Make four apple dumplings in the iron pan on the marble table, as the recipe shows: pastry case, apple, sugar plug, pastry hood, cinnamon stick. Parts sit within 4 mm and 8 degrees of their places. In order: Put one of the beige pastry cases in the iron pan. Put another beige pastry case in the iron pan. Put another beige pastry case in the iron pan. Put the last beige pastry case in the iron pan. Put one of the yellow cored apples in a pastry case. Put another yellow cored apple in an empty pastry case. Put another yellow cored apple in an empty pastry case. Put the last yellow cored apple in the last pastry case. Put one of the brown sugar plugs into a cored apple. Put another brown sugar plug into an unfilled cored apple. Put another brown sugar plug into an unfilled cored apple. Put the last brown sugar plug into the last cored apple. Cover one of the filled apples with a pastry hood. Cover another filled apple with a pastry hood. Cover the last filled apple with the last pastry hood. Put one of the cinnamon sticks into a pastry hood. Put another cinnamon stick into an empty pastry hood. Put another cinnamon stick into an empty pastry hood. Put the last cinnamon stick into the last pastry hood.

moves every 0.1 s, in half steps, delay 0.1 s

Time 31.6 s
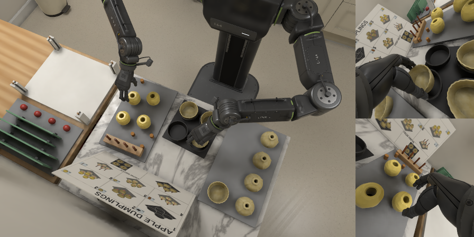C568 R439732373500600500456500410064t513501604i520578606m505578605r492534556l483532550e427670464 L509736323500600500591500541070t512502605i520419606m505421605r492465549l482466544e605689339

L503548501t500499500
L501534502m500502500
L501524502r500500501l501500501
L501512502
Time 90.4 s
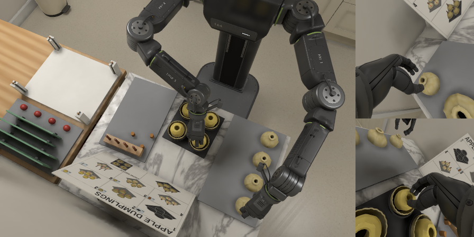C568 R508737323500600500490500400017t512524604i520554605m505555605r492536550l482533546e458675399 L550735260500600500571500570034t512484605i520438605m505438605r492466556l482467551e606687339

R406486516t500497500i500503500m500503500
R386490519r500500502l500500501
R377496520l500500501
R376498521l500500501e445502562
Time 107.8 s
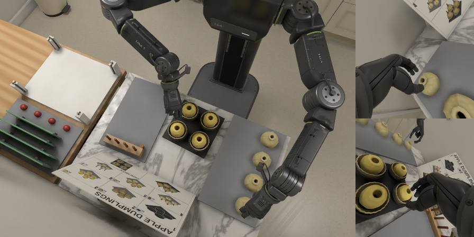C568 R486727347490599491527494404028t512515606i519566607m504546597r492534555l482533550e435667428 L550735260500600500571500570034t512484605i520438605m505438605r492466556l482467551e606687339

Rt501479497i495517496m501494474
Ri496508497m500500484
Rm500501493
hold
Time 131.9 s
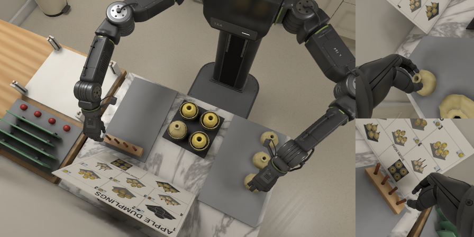C568 R416728324500600500490500401009t513524604i513555606m506536562r491534555l482533550e439676418 L559742282500600500571500570023t512478604i520443605m505444606r491466555l482467550e632686346

Lt500501500i500504500m500500499
Li500504500
Li500504500
Lt501497500i499500500m500502500
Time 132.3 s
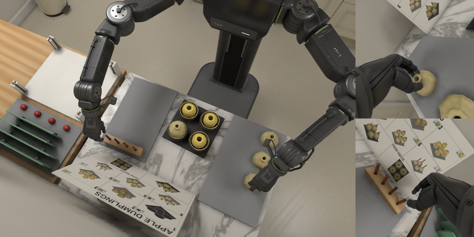C568 R416728324500600500490500401009t513524604i513555606m506536562r491534555l482533550e439676418 L559742282500600500571500570021t512479605i520447605m505445605r491466555l482467550e632686346

L502496503t501493499i499500500m500503500r500500499l500500499
L502480503t501494499r500500498l501500498
L499460503t500494499i500503499m500503499r500500497
L488432510t500495499m500504499l501499498
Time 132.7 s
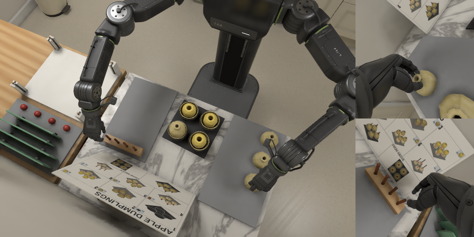C568 R416728324500600500490500401009t513524604i513555606m506536562r491534555l482533550e439676418 L560741282500600500571500570019t513478605i520447606m505445606r491466554l482467549e632685347

L471416526r500499498e494468494
L447422547l500499499e487466492
L424444566t500494499r500499498l500499499
L407468577i499503499m500504498l500500498
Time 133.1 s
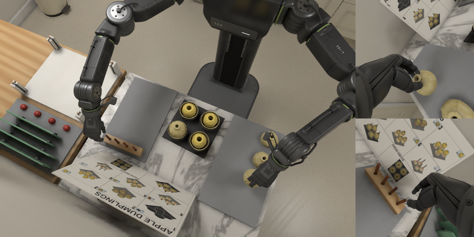C568 R416728324500600500490500401009t513524604i513555606m506536562r491534555l482533550e439676418 L556729285500600500571500570018t513477605i520448605m505446606r492466552l482466547e632681346

L400486582t500492498i499504499m500505498r500499498l500500498
L398494585
L399498587r500499498l500499499
L399498587e431500478
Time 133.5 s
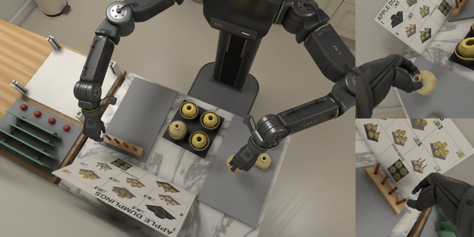C568 R416728324500600500490500401009t513524604i513555606m506536562r491534555l482533550e439676418 L539725298500600500571500570017t513477605i520448605m505446605r492465550l482466545e626679343

L398498585e422498479
L400498584e416496481
L405500581e414500485
L421504569e424504490
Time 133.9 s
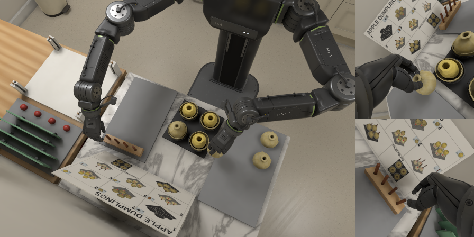C568 R415728324500600500490500401009t513524604i513555606m506536562r491534555l482533550e439676418 L521725313500600500571500570017t513477604i520448605m505447605r492464548l482465544e613679340

L438504552e436504494
L464508533
L485508517t499495499i500502500m500503499
Lr500501501
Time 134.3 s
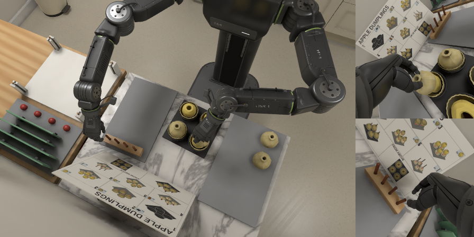C568 R415728324500600500490500401009t513524604i513555606m506536562r491534555l482533550e439676418 L509726323501600500571500570017t513477604i520449605m505447605r492464548l482465544e602679338

L501502502l500501501
hold
L503500501
hold
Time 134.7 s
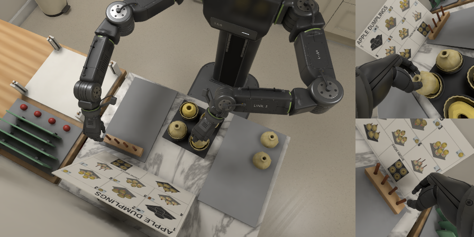C568 R415728324500600500490500401009t513524604i513555606m506536562r491534555l482533550e439676418 L509727323500600500571500570017t512477604i520449606m505447605r492465549l482466545e602680338

hold
hold
hold
L503498501
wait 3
L498514501
L496530501
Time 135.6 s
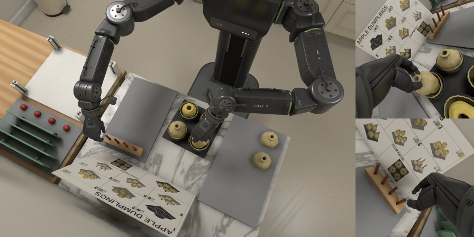C568 R415728324500600500490500401009t513524604i513555606m506536562r491534555l482533550e439676418 L509727323500600500571500570017t512477604i520449605m505447605r492465549l482466545e602680338

L497538502
L499536503
L501526502
L501518502
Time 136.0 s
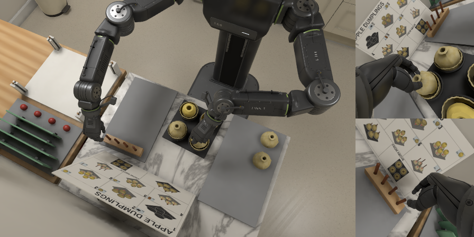C568 R415728324500600500490500401009t513524604i513555606m506536562r491534555l482533550e439676418 L508733323500600500571500570017t512477604i520449605m505447605r492465549l482466545e601683338

L501510502
L501504502
L501502502
Lt501496499i500501499m500503499
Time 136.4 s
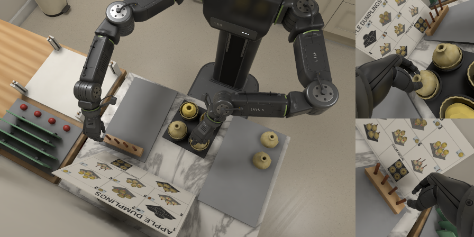C568 R415728324500600500490500401009t513524604i513555606m506536562r491534555l482533550e439676418 L508735323500600500571500570017t512477605i520449606m505446605r492465549l482466545e601684338

Lt500499500i500501500m500501500
L503498501t500501500i500499500m500499500
Lt500501500i500499500m500498500
Lt500502500i500498500m500498500
Lt500502500i500497500m500497500
